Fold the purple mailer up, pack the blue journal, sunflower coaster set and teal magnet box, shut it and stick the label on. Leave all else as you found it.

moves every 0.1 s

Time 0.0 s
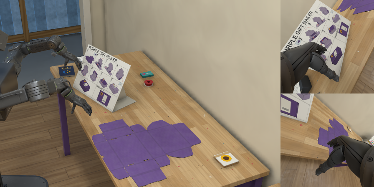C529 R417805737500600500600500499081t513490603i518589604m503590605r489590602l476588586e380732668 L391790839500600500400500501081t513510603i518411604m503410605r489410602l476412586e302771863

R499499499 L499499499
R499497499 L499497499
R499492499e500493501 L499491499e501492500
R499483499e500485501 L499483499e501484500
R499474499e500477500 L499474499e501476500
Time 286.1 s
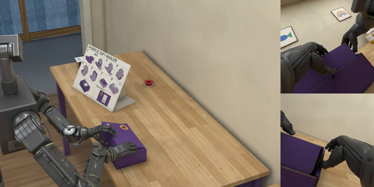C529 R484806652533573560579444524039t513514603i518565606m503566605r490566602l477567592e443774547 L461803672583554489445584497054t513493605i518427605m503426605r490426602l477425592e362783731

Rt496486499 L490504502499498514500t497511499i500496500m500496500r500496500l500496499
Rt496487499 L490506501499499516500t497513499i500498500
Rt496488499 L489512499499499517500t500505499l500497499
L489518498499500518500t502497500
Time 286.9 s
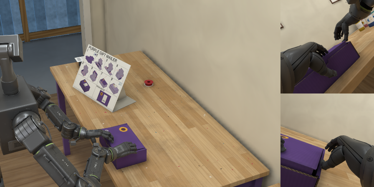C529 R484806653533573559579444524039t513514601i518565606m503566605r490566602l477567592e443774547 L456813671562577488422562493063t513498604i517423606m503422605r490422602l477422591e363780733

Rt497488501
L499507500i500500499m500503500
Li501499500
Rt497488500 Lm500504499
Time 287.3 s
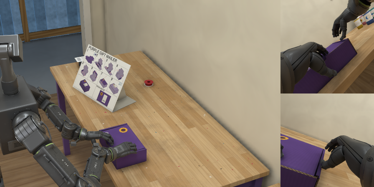C529 R484806652533573559579444524039t513514602i518565606m503566605r490566602l477567592e443774547 L455815671559579487420559493063t513498605i518424605m503422605r490423602l477422591e364780733

hold
Lm500505499
hold
Lm500505500
R499501500 L498497500m500505500
R499494498 L495481502e502489509
R499485497 L491462506m500505500e501480516
R498477495t498489500 L488452512500499500500m500500501e498474522
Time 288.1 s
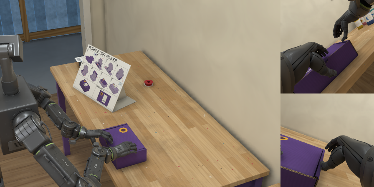C529 R484805652533573559580444524042t511511602i518565606m503566605r490566602l477567592e443774546 L455813672559580487419559493060t513498605i518424605m504426605r490423602l477422591e364778735

R498473493t500496500 L487451519501498501500t500498500i500503500m500500501r500502500l500502501
R498472492t502507502 L488458535502492504500t500496500i500502500m500501500r500503500
R499474491t502509503 L490465553503485508500t500490500i499505500m500504499r500507500l500506501
R499476490t502508502 L492471573504478512500t500497500i500504500m500504500r500503500l500503501e484462524
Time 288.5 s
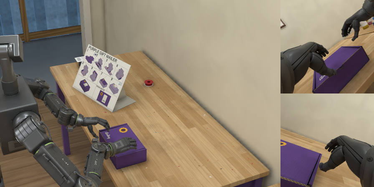C529 R484797650533573559579444524045t511508604i518565606m503566605r490566602l477567592e445769543 L451798681557582492418556488054t513494605i518426605m504428605r490426602l477425592e361769742

R500477489t501500501i500499500m500499500l500499500 L493474588506473515500t500496500i500505500m500505500r500504500l500505500e482458524
R500478489498498500500t501503500 L492477597507472516500t500496500i500505500m500505500r500505500l500504500e478456523
R500479488496497500500i500497500r500497500l500497500 L490479600507474515500t500496500i500505500m500505500e472457521
R500480486492495500500t501513499i499492499m500496500 L485480595505481512500t500496500i500505500r500505500l500504500
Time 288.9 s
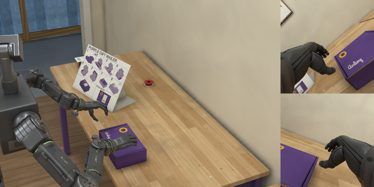C529 R484790647533574559579445526040t513512604i518564606m503565605r490565602l477566592e445764539 L448791709543590511416544469043t513489605i518433605m504434605r490432602l477431592e354756750

R501481485489494499500t500504500i500495500m500495500r500496500 L478480588504488508500t500496500i500505500m500504500r500505500l500504500
R502481484485492499500t500504500r500496500l500497500 L468481582502493506500t500496500
R503482483482491499500t500504500i500497500m500498500r500493500l500493500 L459481577501496505500t500495500i500503500r500504500l500503500
R503482482480489499500t501514497i500492498m500497499 L449482574499498505500t501486497i500508498m500504499
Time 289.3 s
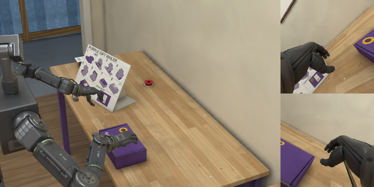C529 R485785642530581550576448539028t513518604i518559605m503560605r490560602l477562592e447755535 L439785735534592517416538461034t513484605i518438605m504437605r490437602l477435592e337743753

R504484481478488500500t500503500i500495500m500496500r500497500l500499499 L441483572498499505500t500499500i500501500m499500500r500502500l500502500
R504485480476486500500t499502500i500496500m500496500r500496500l500496499 L433484570497499505500t500496499i500503500m500502500
R504487481475486500500t499499502i500498501m500496501r500496500l500495500 L431485564496499504500t499505501i500497501m500500501
R503490485481489500500m500496500l500495500 L447488546i500499500
